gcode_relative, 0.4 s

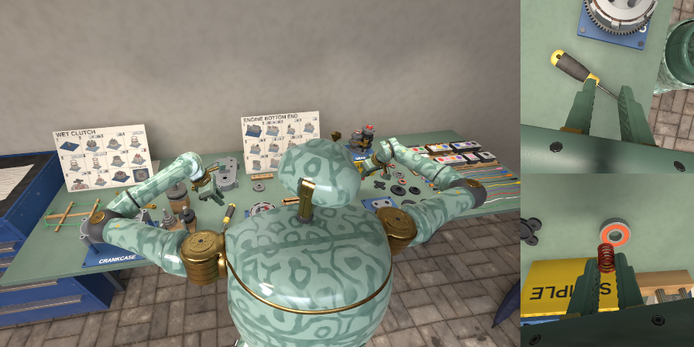R 508 -456 115, 34 5 -94, -20 98 -1, 17. L 402 211 172, 1 -41 -91, -100 0 0, 25. Base. Camera -240 147 865, 74 -11 -67, -15 -99 -1

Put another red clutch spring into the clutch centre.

T1 G91 G1 X-18.0 Y111.3 Z5.7 A-0.2 B-0.1 C26.5 S0.0
